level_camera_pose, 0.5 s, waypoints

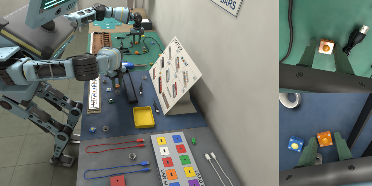R -110 751 928, 0 100 0, 76 0 65, 36. L 7 754 1534, 0 100 0, -96 0 -27, 36. Base. Camera 770, 3 66 75, 100 -4 0
R473688482500600500576500565036 L502688633500600500404500473036 B500500500

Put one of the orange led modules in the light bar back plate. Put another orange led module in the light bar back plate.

R473688482500600500576500565020 L502688633500600500404500473020
